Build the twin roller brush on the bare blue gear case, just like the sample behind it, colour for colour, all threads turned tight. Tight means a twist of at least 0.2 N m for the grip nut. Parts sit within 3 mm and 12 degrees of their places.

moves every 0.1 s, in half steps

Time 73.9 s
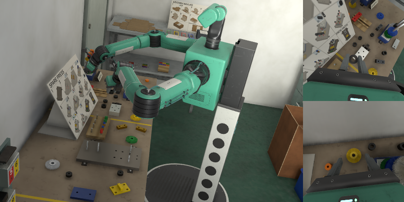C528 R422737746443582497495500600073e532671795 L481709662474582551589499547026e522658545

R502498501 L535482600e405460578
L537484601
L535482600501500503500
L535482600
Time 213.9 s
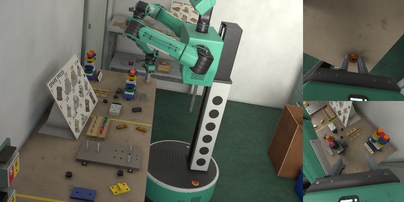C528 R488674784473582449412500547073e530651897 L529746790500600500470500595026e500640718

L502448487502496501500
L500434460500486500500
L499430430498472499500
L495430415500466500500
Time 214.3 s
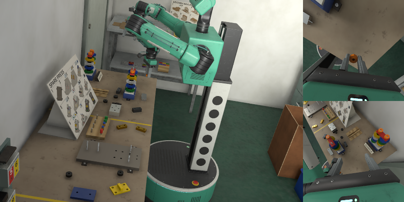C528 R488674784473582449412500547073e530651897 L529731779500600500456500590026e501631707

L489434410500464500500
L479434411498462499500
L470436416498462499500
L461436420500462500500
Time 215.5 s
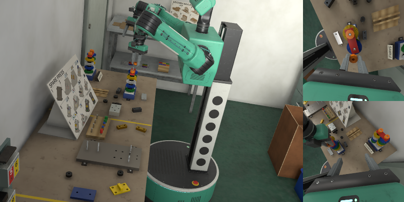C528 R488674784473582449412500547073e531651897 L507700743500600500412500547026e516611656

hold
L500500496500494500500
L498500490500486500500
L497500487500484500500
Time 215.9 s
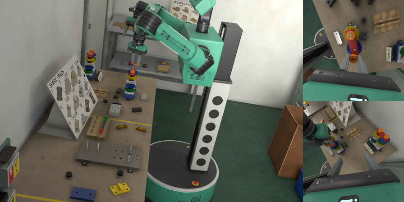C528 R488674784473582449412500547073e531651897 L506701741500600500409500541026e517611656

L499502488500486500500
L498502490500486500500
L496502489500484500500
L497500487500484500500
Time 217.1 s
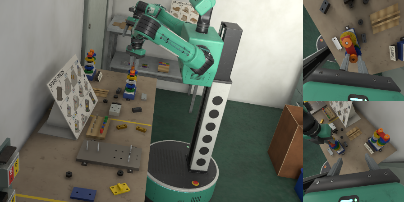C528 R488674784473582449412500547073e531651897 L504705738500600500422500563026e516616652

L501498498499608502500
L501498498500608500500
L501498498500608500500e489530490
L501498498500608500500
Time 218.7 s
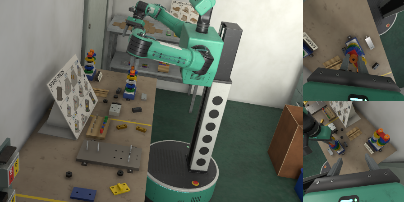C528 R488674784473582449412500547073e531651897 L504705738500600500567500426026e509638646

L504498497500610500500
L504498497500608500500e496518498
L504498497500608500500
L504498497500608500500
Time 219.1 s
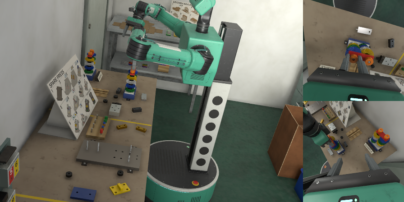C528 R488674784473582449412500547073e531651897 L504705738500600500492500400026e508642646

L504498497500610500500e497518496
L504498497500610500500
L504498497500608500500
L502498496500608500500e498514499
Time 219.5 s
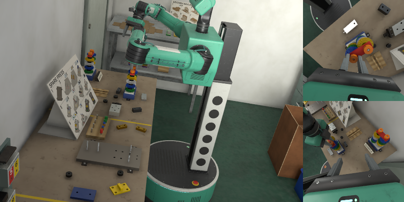C528 R488674784473582449412500547073e531651897 L504705738500600500421500439026e508646645

L502498496500602500500
L504498497500564500500
L504498497500522500500
hold
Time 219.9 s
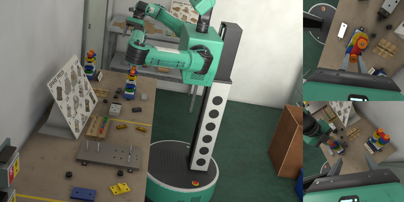C528 R488674784473582449412500547073e531651897 L504705738500600500404500474026e507647645

hold
L504498497500500500510
hold
hold
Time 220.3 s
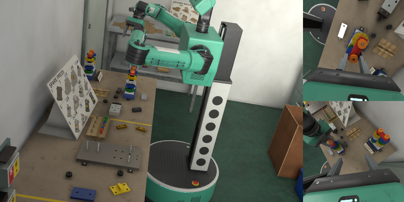C528 R488674784473582449412500547073e531651897 L504705738500600500403500474036e507647645

L502498496500498500500
L501498498500490500500
L503498499500454500500
L503498499500414500500e502488501
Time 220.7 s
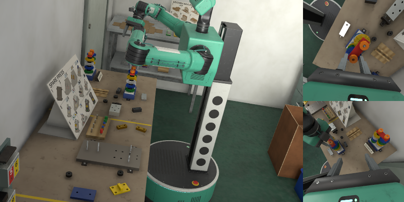C528 R488674784473582449412500547073e531651897 L504705738500600500413500451036e507647645

L503498499500396500500
L504498502500392500500
L504500502500392500500e502482501
L503500499500392500500
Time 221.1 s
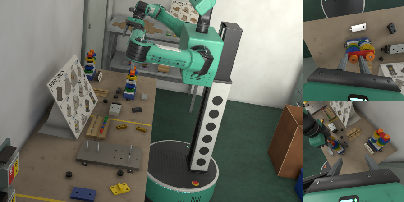C528 R488674784473582449412500547073e531651897 L505705738500600500476500403036e508643646

L503498499502390501500
L503498499502392501500e504484502
L501498498500392500500
L500498500500392500500
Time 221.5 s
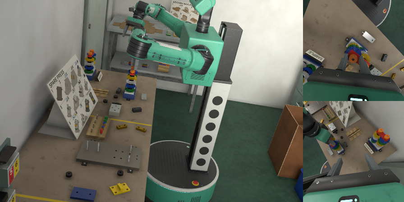C528 R488674784473582449412500547073e531651897 L505705738500600500555500416036e509639646

L502498501500392500500e503482508
L502498501500392500500
L500498500502390501500
L501498498500392500500e504478504
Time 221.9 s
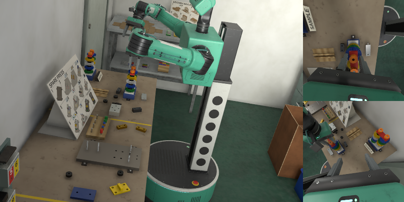C528 R488674784473582449412500547073e531651897 L504705738500600500599500483036e509636647

L501498498500392500500
L501498498500392500500
L501498498500392500500e506478501
L501498498501392503500
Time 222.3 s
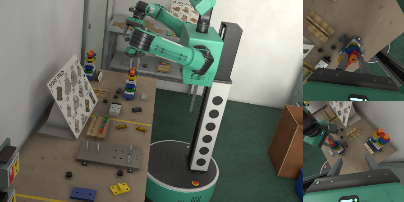C528 R488674784473582449412500547073e531651897 L504705738500600500580500561036e511630648

L501498498499392502500
L504498497500390500500e506478505
L502498496500392500500
L501498498502392501500e508476506
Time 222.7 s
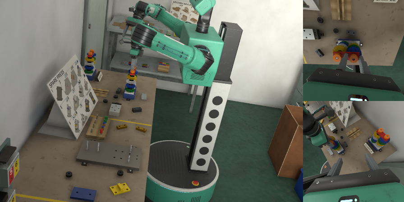C528 R488674784473582449412500547073e531651897 L504705738500600500509500600036e512625649

L501498498502392501500
L504500497500392500500e508472511
L504498497500392500500
L503498499500392500500
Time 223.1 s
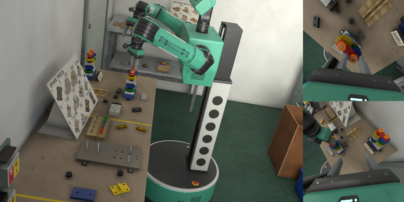C528 R488674784473582449412500547073e531651897 L504705738500600500433500575036e514619651

L504498497500392500500e511468514
L504498497500400500500
L503498499500438500500
L503500499500478500500
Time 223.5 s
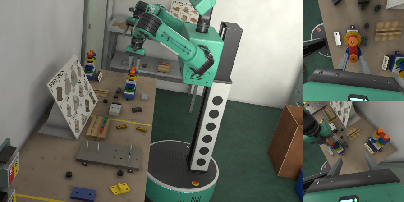C528 R488674784473582449412500547073e531651897 L504705738500600500403500525036e517613654

hold
L501498498
L501498498500500500464
hold
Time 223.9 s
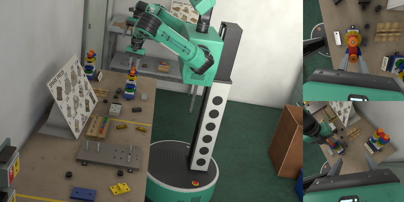C528 R488674784473582449412500547073e531651897 L504705738500600500403500525026e516613654

hold
hold
L503498499502508501500
L503498499502546501500
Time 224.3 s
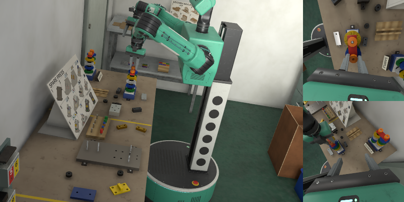C528 R488674784473582449412500547073e531651897 L504705738500600500405500531025e516613653

L503498499500586500500
L503498499500604500500e488532487
L503498499500608500500
L503498499500608500500
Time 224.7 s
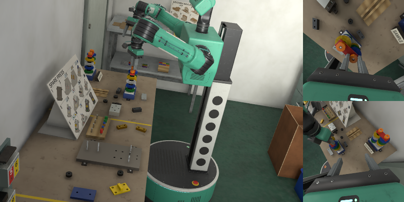C528 R488674784473582449412500547073e531651897 L504705738500600500455500589025e514619651

L503498499500608500500e489530490
L503498499500608500500
L503500499500608500500
L503500499500608500500e492526494
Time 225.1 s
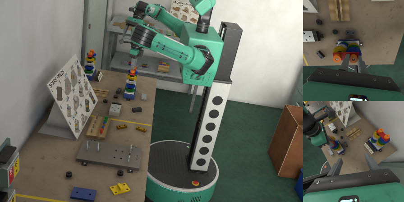C528 R488674784473582449412500547073e531651897 L504705738500600500534500594025e512626649

L504500497500608500500
L504500497500608500500
L504500497500608500500
L504500497500608500500e493522496
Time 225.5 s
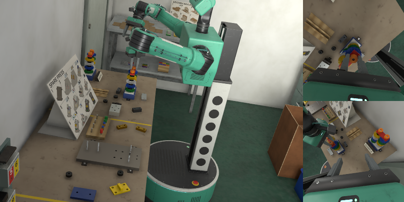C528 R488674784473582449412500547073e531652897 L504705739500600500592500539025e511632647

L504500497500608500500
L504500497499608502500
L504500497499608502500
L504500497500608500500e496518498
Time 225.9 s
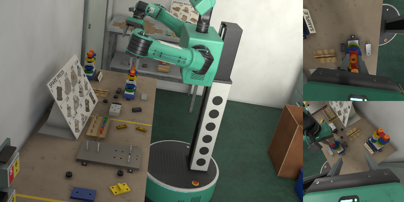C528 R488674784473582449412500547073e531651897 L504705739500600500592500460025e509636647

L502500496500608500500
L502500496500608500500
L502500496500608500500e496520500
L502500496500608500500
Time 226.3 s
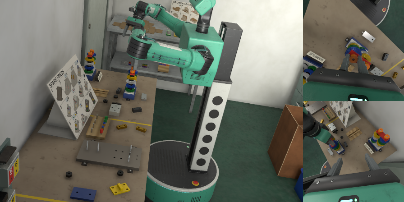C528 R488674784473582449412500547073e531651897 L505705738500600500533500406025e509640646

L502500496500608500500
L502500496500608500500e497518496
L502500496500608500500
L502500496500608500500
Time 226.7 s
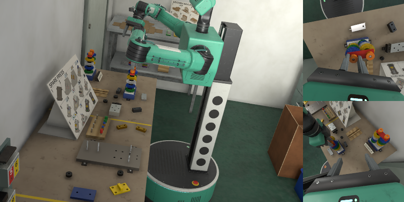C528 R488674784473582449412500547073e531651897 L504705738500600500453500412025e508644645

L502500496500608500500e498514499
L502500496500608500500
L502500496500600500500
L502500496500562500500
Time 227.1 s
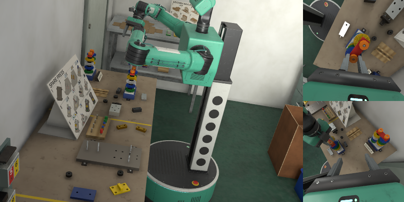C528 R488674784473582449412500547073e531652897 L504705738500600500406500467025e507647645

L503500499500522500500
hold
hold
L504500497500500500511
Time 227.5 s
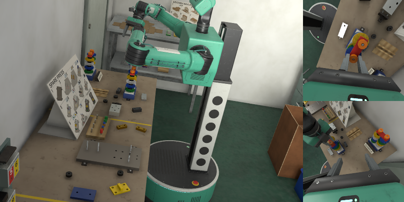C528 R488674784473582449412500547073e531652897 L504705738500600500404500471029e507648645

hold
hold
hold
L500498500500492500500
L500498500500454500500e501490498
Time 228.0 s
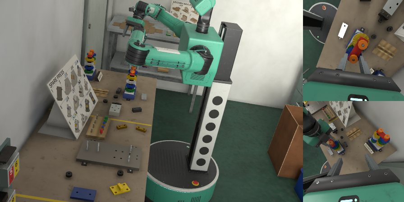C528 R488674784473582449412500547073e531652897 L504706738500600500405500469036e507648645

L503498499499414502500
L504498500499396502500
L504498500502392501500e503486504
L503498499502392501500
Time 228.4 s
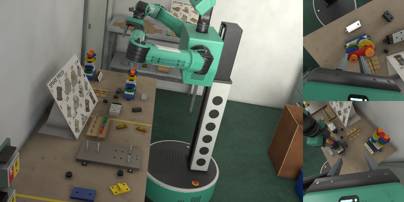C528 R488674784473582449412500547073e531651897 L505705738500600500450500414036e508644646

L501498498500394500500
L502498501500392500500e501486503
L502498501502392501500
L503500499502392501500e504480504
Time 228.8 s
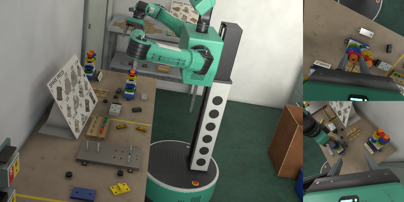C528 R488674784473582449412500547073e531651897 L504705738500600500528500404036e508641646

L501500498500392500500
L500498500500392500500
L500498500502392501500e504482500
L501498498502392501500
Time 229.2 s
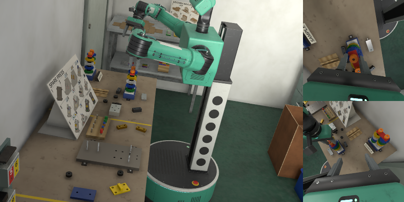C528 R488674784473582449412500547073e531651897 L504706738500600500590500455036e509637647

L503498499500392500500
L503498499500392500500e504480504
L501498498500392500500
L501498498500394500500
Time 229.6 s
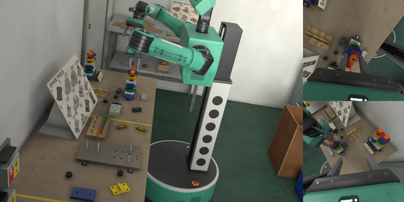C528 R488674784473582449412500547073e531652897 L504706738500600500594500535036e510632647

L501498498502392501500e506478505
L502498496502392501500
L502498496500392500500
L502500496500392500500e506476510
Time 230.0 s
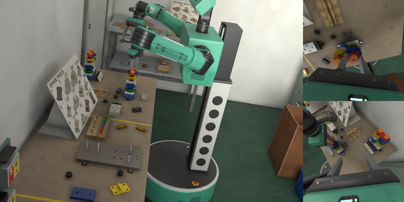C528 R488674784473582449412500547073e531651897 L504706738500600500539500592036e512627648

L501498498500392500500
L503498499500392500500
L503498499500392500500
L504498497500394500500e510468516
